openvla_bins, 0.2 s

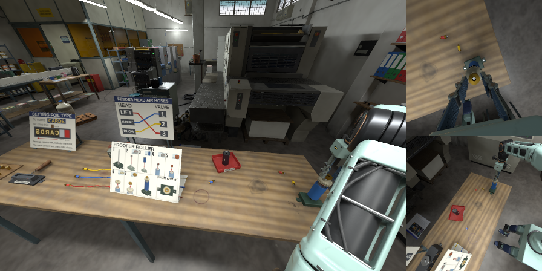R 592 184 634, 0 83 56, 97 14 -21, 38. Base. Camera 731, 0 -83 -56

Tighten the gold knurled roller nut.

128 129 129 128 106 113 71 128 128 128
